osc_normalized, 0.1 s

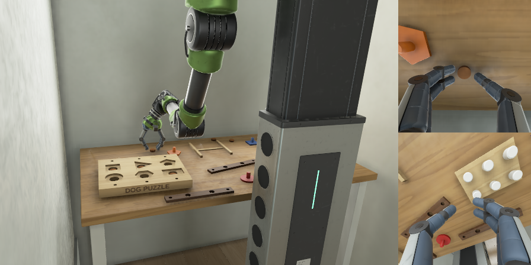R 381 -196 103, 0 0 -100, -36 -93 0, 30, tips 0 -24 145, 12 23 147, -12 23 147. L 614 297 25, 0 0 -100, 5 100 0, 35, tips 0 26 145, 12 -26 147, -12 -25 147. Base. Camera -799 534 563, 90 -30 -31, -30 -95 4

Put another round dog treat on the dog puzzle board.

[0.000, 0.000, 0.000, 0.000, 0.000, 0.000, 0.51, 0.000, 0.000, 0.000, 0.000, 0.000, 0.000, 0.000, 0.000, 0.000, 0.001, 0.000, -0.005, 0.000, 0.000, 0.000, 0.44, 0.000, 0.000, 0.000, 0.000, 0.000, 0.000, 0.000, 0.000, 0.000, 0.000, 0.000, 0.000]
